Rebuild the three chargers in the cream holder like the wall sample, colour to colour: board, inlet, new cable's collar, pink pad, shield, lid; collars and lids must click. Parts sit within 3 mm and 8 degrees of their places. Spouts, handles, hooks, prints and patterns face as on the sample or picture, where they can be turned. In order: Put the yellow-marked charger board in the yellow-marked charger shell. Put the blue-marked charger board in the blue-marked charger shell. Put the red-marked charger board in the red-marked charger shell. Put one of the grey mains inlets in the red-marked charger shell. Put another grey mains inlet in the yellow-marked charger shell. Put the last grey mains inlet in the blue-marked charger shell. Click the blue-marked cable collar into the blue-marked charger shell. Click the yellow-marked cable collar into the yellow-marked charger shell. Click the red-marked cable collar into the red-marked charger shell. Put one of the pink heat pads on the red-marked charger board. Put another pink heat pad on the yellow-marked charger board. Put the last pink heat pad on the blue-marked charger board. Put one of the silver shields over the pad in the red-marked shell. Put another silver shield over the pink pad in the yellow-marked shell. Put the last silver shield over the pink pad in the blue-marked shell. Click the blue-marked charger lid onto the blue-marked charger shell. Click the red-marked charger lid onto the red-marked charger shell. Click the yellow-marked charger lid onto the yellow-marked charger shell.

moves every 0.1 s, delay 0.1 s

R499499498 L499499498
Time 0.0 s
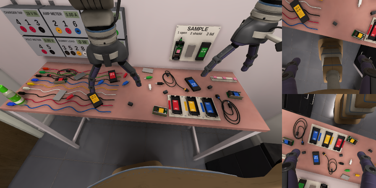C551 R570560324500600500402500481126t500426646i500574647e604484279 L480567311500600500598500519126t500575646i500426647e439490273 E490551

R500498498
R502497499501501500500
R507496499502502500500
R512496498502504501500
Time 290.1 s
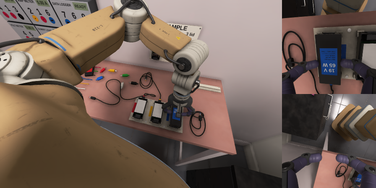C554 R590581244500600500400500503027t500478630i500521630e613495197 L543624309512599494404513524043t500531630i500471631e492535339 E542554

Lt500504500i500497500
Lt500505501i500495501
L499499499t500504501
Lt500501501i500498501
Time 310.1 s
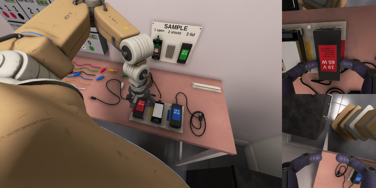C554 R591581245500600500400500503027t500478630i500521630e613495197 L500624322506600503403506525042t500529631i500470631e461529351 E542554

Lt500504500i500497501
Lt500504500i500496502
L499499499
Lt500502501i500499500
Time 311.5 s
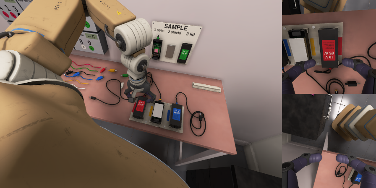C554 R590581245500600500400500503027t500478630i500521630e613495197 L500613322507600503403506525054t500535634i500464635e458521350 E542554

hold
hold
B500499501
B499495510
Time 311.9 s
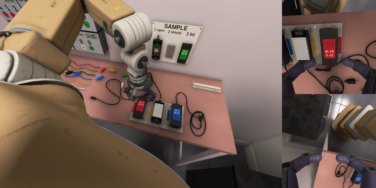C554 R591581245500600500400500503027t500478630i500521630e613495197 L500611322507600503403506525055t500536635i500465635e458519350 E542554

B498487526
B498478543
B498471556
B498467563
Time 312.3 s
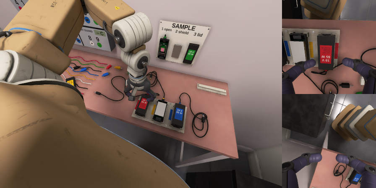C554 R591581244500600500400500503027t500478630i500521630e612495194 L500611322507600503403506525055t500536635i500465635e460519351 E542554

B498468561
L499499500 B498471555
B498478543
B498488524
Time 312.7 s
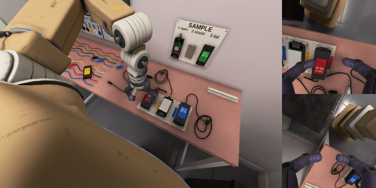C554 R591581245500600500400500503027t500478630i500521630e611495197 L500611323506600503403505525055t500536635i500465635e458519352 E542554

hold
hold
hold
hold
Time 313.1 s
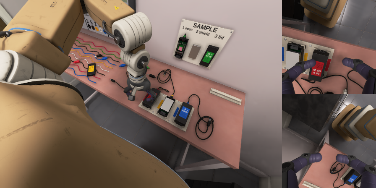C554 R590581245500600500400500503027t500478630i500521630e613495197 L500611322507600503403506525055t500536635i500465635e458519350 E542554

hold
hold
hold
hold
L496499504
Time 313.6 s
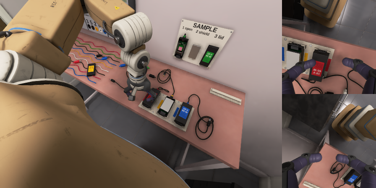C554 R591581245500600500400500503027t500478630i500521630e613495197 L500611322507600503403506525055t500536635i500465635e458519350 E542554

L492500511500499500500
L485501522500498500500
L479502531500497500500
L474502537500496501500
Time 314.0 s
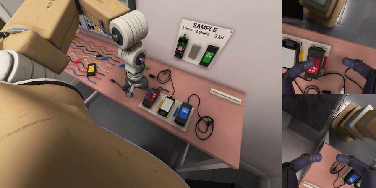C554 R590581245500600500400500503027t500478630i500521630e613495197 L497611328506600503403506524055t500536635i500465635e450521351 E542554

L470502541500496501500
L467502541500495501500
L465502539500494501500e462507492
L462502536501492501500
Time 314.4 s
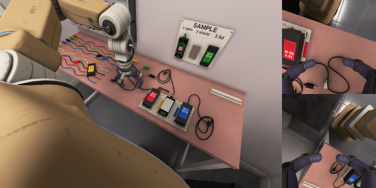C554 R591581244500600500400500503027t500478630i500521630e613495196 L485613345505600502402505518055t500536635i500465635e432526349 E542554

L460501534501491501500
L458500531500491502500
L457500530500491502500
L456500529500490502500
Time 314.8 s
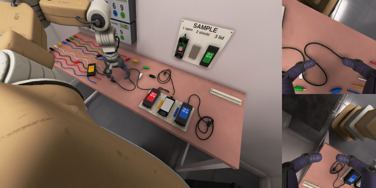C554 R591581245500600500400500503027t500478630i500521630e613495197 L467614360504600502400504505055t500536635i500465635e416530344 E542554

L456500529500490502500
L457499529500492502500
L456499529500493502500
L456500529500493502500
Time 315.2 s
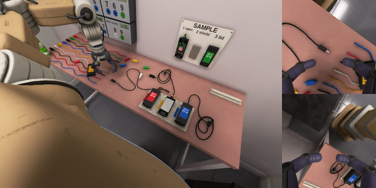C554 R591581245500600500400500503027t500478630i500521630e614495197 L448615373502600500400502492055t500536635i500465635e408534339 E542554

L458500529501494502500
L458501529501495501500
L458504529501496501500e514496508
L463511525501497501500e519498511
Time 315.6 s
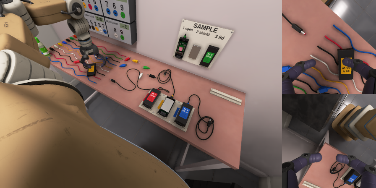C554 R591581245500600500400500503027t500478630i500521630e614495196 L429616385501600499401501483055t500536635i500465635e408535339 E542554

L472516521e522501512
L484516513e516506511
L493511506e510507506
L499506500501500501500
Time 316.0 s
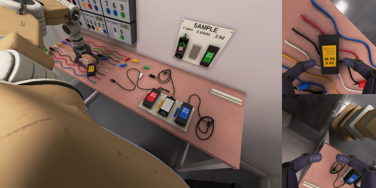C554 R591581244500600500400500503027t500478630i500521630e614495196 L416623394501600499402501480055t500536635i500465635e415535343 E542554

hold
L501498498
hold
hold
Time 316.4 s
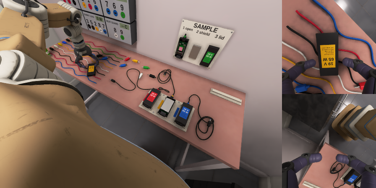C554 R591581244500600500400500503027t500478630i500521630e614495196 L416625395500600500402500480055t500536635i500465635e416536344 E542554

hold
L501498498
L501497497
L501497497
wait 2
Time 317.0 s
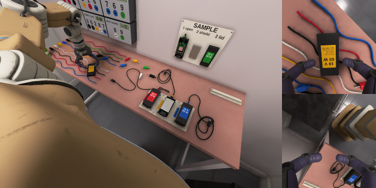C554 R591581244500600500400500503027t500478630i500521630e614495196 L416625394500600500402500480055t500536635i500465635e415536343 E542554

L501503498
L501507497
L500508496
L500508497
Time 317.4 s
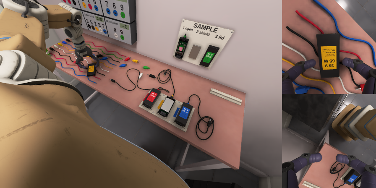C554 R591581244500600500400500503027t500478630i500521630e614495196 L416627394500600500402500480055t500536635i500465635e415537344 E542554

L500507498
L500504499
hold
L501499498
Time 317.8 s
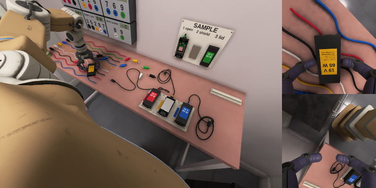C554 R591581244500600500400500503027t500478630i500521630e614495196 L416630394500600500402500480055t500536635i500465635e416538344 E542554

Lt500497497i500505495
L500498498t500495495
hold
Li500504499
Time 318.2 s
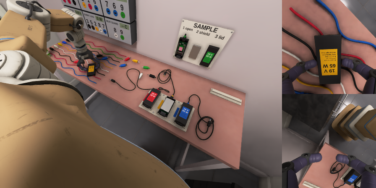C554 R591581244500600500400500503027t500478630i500521630e614495196 L416631394500600500402500480048t500533633i500468632e416538344 E542554

Lt500501503i500503500
Lt500498503i500507499
Lt500494501i500510497
hold
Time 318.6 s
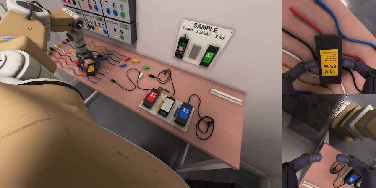C554 R591581244500600500400500503027t500478630i500521630e614495196 L416631394500600500402500480047t500534633i500470631e416538344 E542554

Lt500492495i500510496
Lt500491493i500510496
Lt500492494
L500497498t500493496
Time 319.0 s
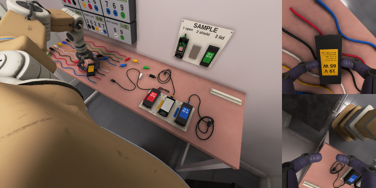C554 R591581244500600500400500503027t500478630i500521630e614495196 L416631394500600500402500480043t500531632i500471631e416538344 E542554

L500492498
L502484497
L509473493
L518466487500501500500
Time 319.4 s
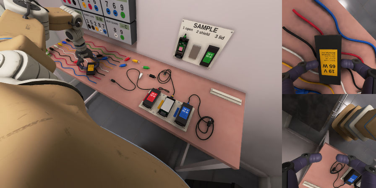C554 R591581244500600500400500503027t500478630i500521630e614495196 L417628394500600500402500480043t500531630i500471631e415537343 E542554

L531471478500503500500
L541481472500504501500
L547490470499505500500
L548496470499506500500
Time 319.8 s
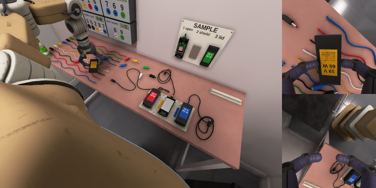C554 R591581244500600500400500503027t500478630i500521630e614495196 L429616387500600501401500484043t500531630i500471631e409534339 E542554

L548499468499508500500
L548499468499509499500
L549499468499510499500
L549499467499511499500e524489512
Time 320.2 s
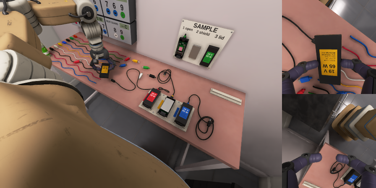C554 R591581245500600500400500503027t500478630i500521630e614495197 L449616375499600501400499495043t500531630i500471631e411533341 E542554

L550500467498513499500
L548499468498514500500
L549499468499514499500
L548499469499514499500
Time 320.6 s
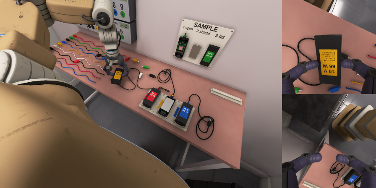C554 R591580244500600500400500503027t500478630i500521630e613495196 L470615362499600501401499513043t500531630i500471631e423528347 E542554

L548499468499513499500
L548499468499512500500t500495499i500511496e551491507
L548499469499511500500
L548499469500511499500
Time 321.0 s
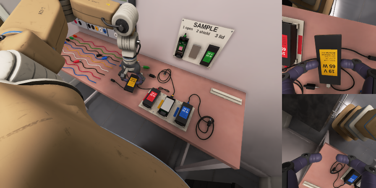C554 R591580245500600500400500503027t500478630i500521630e613495196 L491615349499600500405499532043t500531630i500471631e442525351 E542554

L548499469500509499500e554491494
L546498470499507499500e554491489
L547498470499506499500e552496486
L547500470500506499500e552501482
